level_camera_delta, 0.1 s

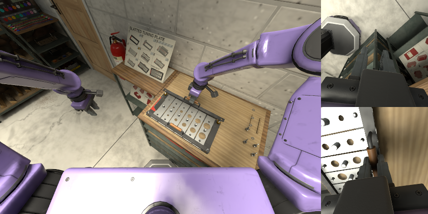R 194 527 379, 0 100 0, 57 0 82, 16. L -355 500 288, 0 100 -1, 4 1 100, 28. Base. Head 0 58. Camera 630, 0 85 53, 100 0 0

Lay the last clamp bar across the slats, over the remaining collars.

R500499499500500500484 L500500499 B500500500
